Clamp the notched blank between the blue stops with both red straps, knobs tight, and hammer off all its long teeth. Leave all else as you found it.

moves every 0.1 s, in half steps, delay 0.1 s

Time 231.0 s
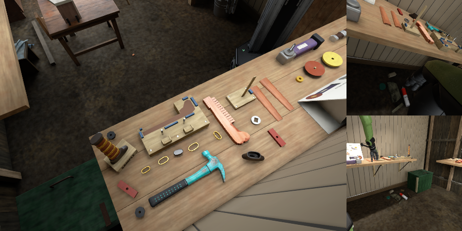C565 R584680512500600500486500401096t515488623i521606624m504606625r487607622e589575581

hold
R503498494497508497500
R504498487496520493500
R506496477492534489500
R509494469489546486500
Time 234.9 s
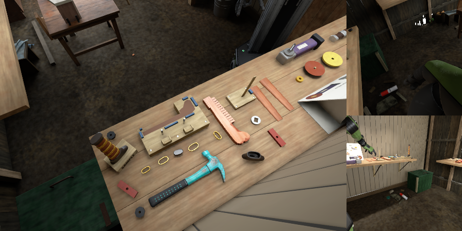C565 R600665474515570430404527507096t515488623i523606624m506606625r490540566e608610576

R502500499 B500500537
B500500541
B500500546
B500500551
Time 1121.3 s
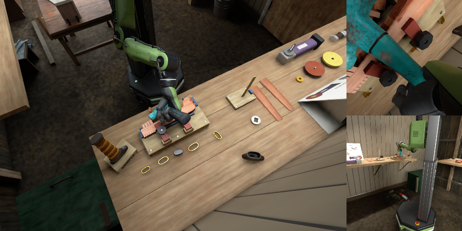C565 R486666320446527420573562471000t534565602i520542563m506540564r490537560e448654414

Re490520498
Ri501505496e488518498
Rr500506489
hold
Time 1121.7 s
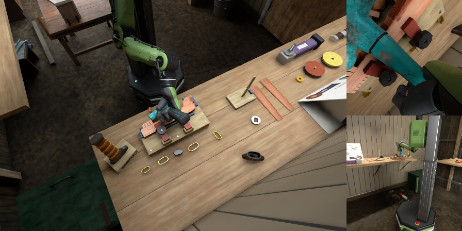C565 R486666320446526420573562471000t534565602i521542563m506540564r490537560e447653415

R522480515502498490500
R594432569511512459500e558502505
R653378627521524431500e611500505
R671346670531528422500
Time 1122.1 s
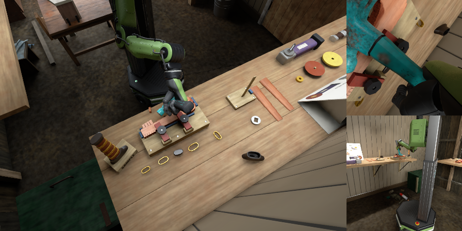C565 R497659328447539425581549469000t534565602i521542563m506539563r490537559e451652415

R612380625524518447500m499510499
R491516484502492511500i499505496
R377638354483470568500
R299678314473462595500r499506491e345522493
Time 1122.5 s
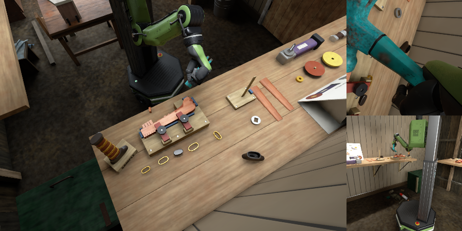C565 R504654335449545427584546469000t534565602i520542563m505539563r490537559e460652415

R277648342475460591500e346512496
R422550456491484535500e447512499
R506490502499496497500r499505488
R491506490r499506490e489502502
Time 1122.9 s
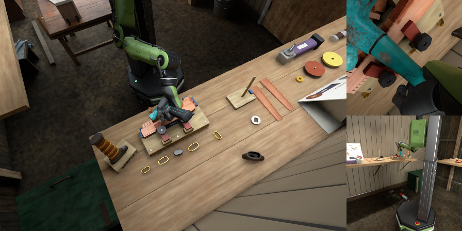C565 R486666321447525419572563472000t534565602i520542563m505540564r490537560e447652415

Re494508500
R495506496
R496502494e494508500
R493502495i501504496
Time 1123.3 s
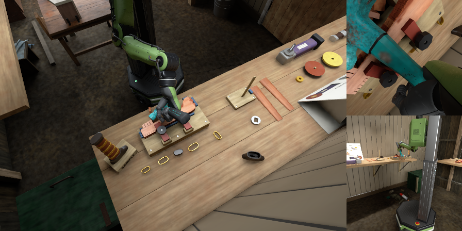C565 R486667320447527420573562472000t534565602i520542563m505540564r490537560e447650416

hold
R499498497501496503500
R557462541508506478500
R632412598517518444500
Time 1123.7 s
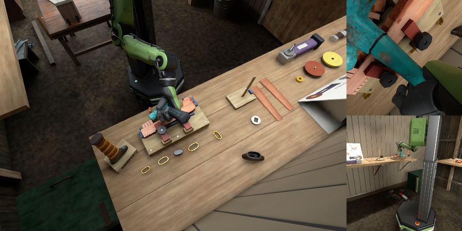C565 R486666321446528421574562472000t534565602i521542563m505540564r490537560e447650416

R675366650526524424500r500506491
R660352666529524428500m500510499e631482514
R553448558512506479500
R423586408490480545500
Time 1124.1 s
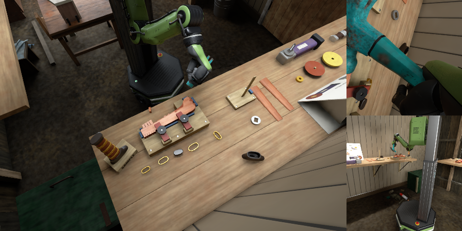C565 R517643349457561434590526465000t534565602i521542563m505539563r490537558e466649418

R321660318474464586500
R269654319471460596500i499505495r499506492
R330588394479470567500
R509492516504498501500
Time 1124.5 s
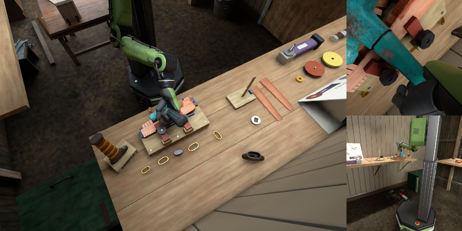C565 R485667320448526419573563473000t534565602i521542563m506540565r491537563e445651416

R493496491496496500500r499506490
Ri500504495
hold
hold
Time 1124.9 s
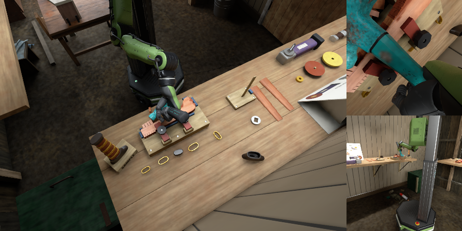C565 R486666321447526419574561472000t534565602i520542563m505540564r490537560e446650416

hold
R580450555509508465500
R660396620517520425500
R696348669524526407500
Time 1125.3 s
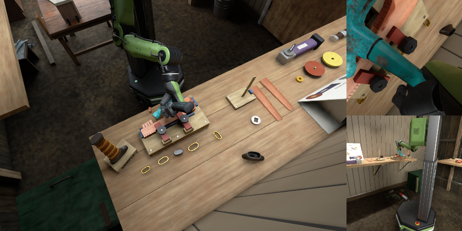C565 R500657331450542424585543468000t534565602i520542563m506540563r490537558e454651417

R673334690530526409500
R636322702536524409500
R588350678535520423500
R506484534516506491500
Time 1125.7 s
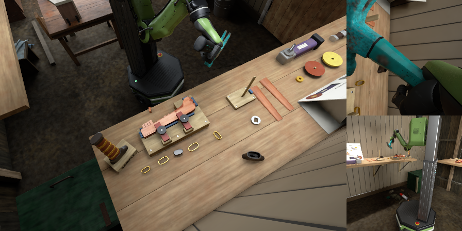C565 R528629366473576441591499458000t534565602i520541563m506539563r490537558e475649420

R426628378494488562500
R361700288476474598500
R323690276469464600500r499506493
R292648309466460596500
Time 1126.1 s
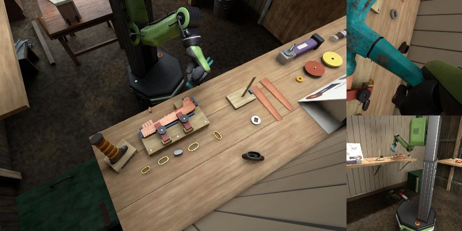C565 R503657334449548429585541466000t534565602i520541563m505539563r490537558e457651417

R264606342467458594500
R363546421e410486496
R500498500503498499500r500504488
Rr500506490e485500499
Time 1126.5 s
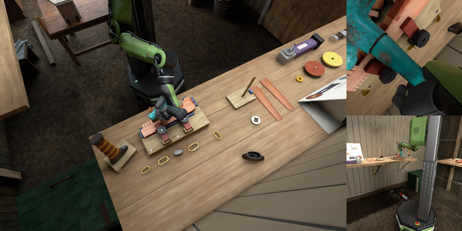C565 R484665321446526420575559469000t534565602i520542563m505540564r490537561e444648416

Re488506498
R491502495e491518496
Re488516498
R488502491499494504500
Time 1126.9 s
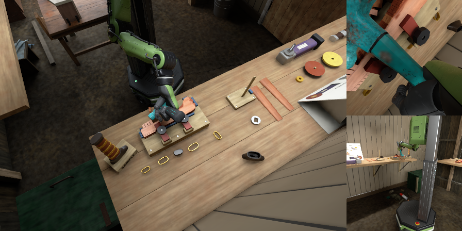C565 R484665320446527420575558469000t534565602i520542563m505540564r490537561e444647416

hold
R491500495r499506489
R554468537504502478500i501504496m500509498
R638418600513514441500
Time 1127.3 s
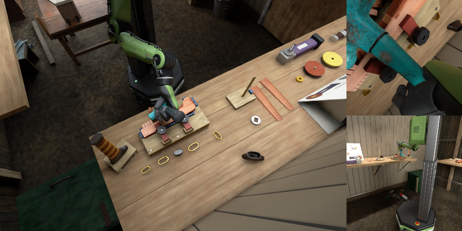C565 R487663323446531421578555469000t534565602i521542563m506540564r490537559e445648417

R685370656522522417500r499506491
R682344689531524411500
R648330704536522413500
R609334705540520417500e643470530
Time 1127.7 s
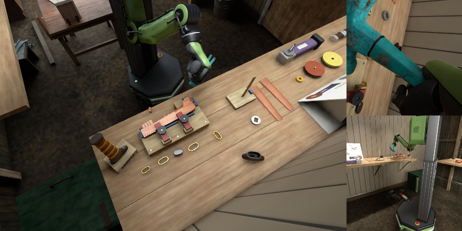C565 R519640353462565435591514461000t534565602i521542563m506539563r490537558e463649419

R537438584522508470500i499505495
R459588416497488544500
R388678298477474590500m499510499
R340696272469464600500i500505496r499506492
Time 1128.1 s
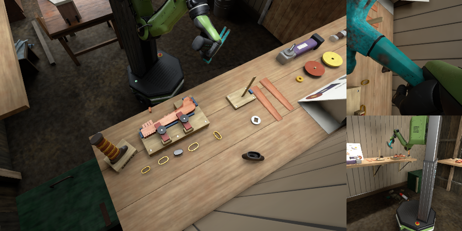C565 R516644351457564436590523462000t534565602i520541563m506539563r490537558e466648420

R302662298466460596500
R274620334467458594500
R317570389475466572500
R491506497501494509500r499506489
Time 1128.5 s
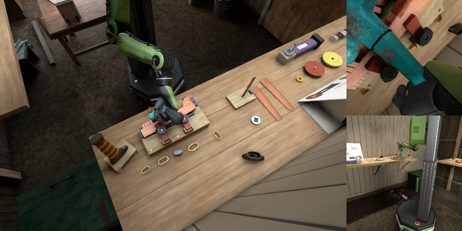C565 R485665322448526419575560471000t534565602i521542563m505540564r490537560e444648417

R488500481498496499500
R486500486e487498500
Re485506499
R491500495r500506489e486518497
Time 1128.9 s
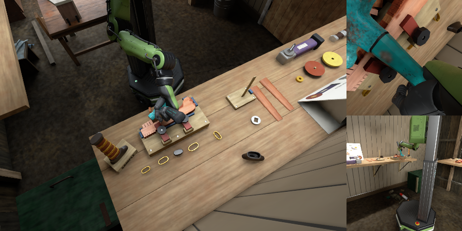C565 R484665321447527419576558470000t534565602i520542563m505540564r490537561e443645417

R490502492e486516497
R488502491
R488500491
R529478519502500488500r500506489
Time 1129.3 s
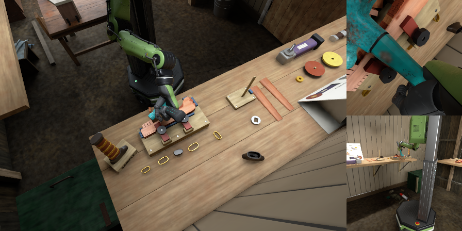C565 R484665321447527419576558470000t534565602i520542563m505540564r490537561e443646417

R611434580511512453500
R675384642522522423500r499506490
R689350685530526413500
R662336703536526415500
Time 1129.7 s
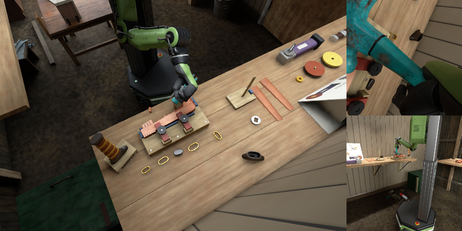C565 R512647345456558431590525464000t534565602i521542563m505540563r490537559e460648420

R623330710540524415500
R561398629530514449500
R484536464502494518500
R413654327478476575500m500510500
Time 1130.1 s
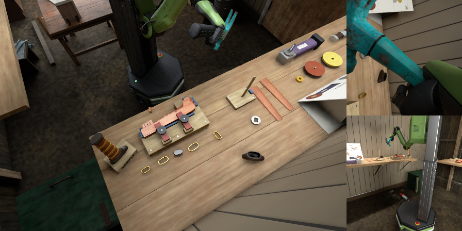C565 R527627371474579445590500457000t534565602i520541563m505539563r490537558e478644423

R355694275468464597500
R314676290466458596500r500506492
R283636325467458594500e350490485
R281592365470460585500e368484487
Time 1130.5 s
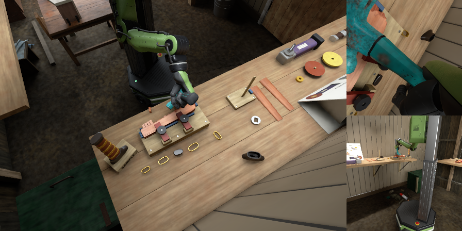C565 R487664322449528419577557472000t534565602i521542563m506539563r491537558e444645418

R442526468492486527500e465506496
R496498483496496499500 B500500499
Rr499506489
hold
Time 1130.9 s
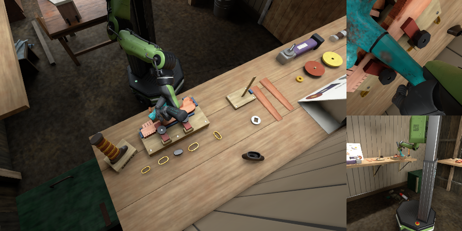C565 R485665320448527419576559471000t534565602i520542563m505540564r490537561e443645417

hold
hold
R578452553508508467500
R658400621520520430500
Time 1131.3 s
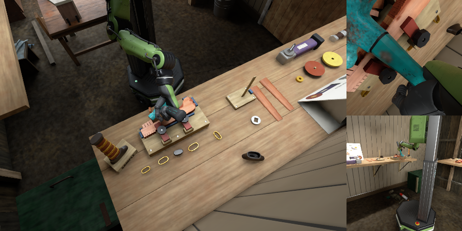C565 R489663324448532421579554470000t534565602i520542564m505540564r490537558e446646418

R692354672527526412500r499506491e623510520
R672338696534528414500m500510499e639502522
R637334711540526417500r498506492e649492523
R592350682537520429500
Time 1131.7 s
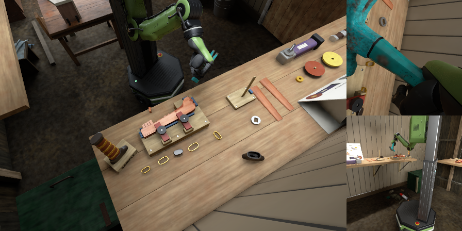C565 R521638357463568437591512461000t534565602i521542563m506539563r490537558e464647421

R515478533512502490500
R440612371484482554500m499510499
R373690286470468591500i501505495r499506492
R331686279466460596500e355512478
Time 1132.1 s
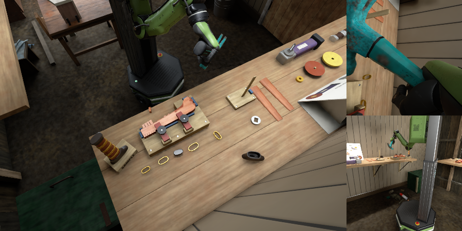C565 R514646347456560433590526464000t534565602i521541563m505539563r490537558e462646421

R292654309465456598500r499506493e351502481
R262622338468456597500i500505495e357490483
R378546427484476549500e428488492
R500498500503498499500r500504488
